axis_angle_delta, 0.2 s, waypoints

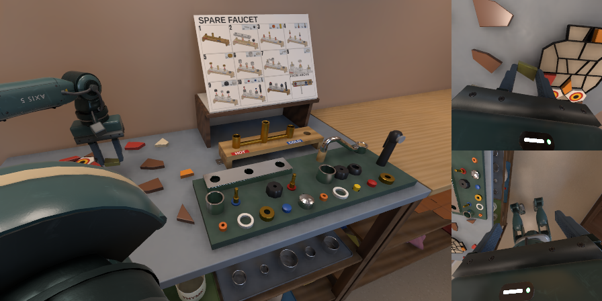R 349 -46 352, 0 0 -100, 0 -100 0, 110. L 199 635 78, 1 0 -100, -91 42 -1, 39. Base. Head 45 34. Camera 92 62 435, 58 58 -57, 71 -71 0

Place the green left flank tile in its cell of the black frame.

right position: 0.0 0.0 0.0
left position: -4.4 1.6 0.1; rotation: 0.01 -0.01 -1.00 23.5; gripper: 3.4
base: 0.0 0.0 0.0
